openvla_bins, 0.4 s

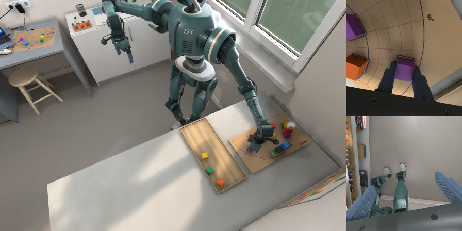R -285 -348 1072, 3 55 83, -71 -57 41, 110. L 462 193 1073, 3 55 84, -50 73 -46, 29. Base. Camera 1050, -3 -55 -83

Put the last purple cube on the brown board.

128 128 128 128 128 128 255 128 128 128 128 128 128 97 128 128 128
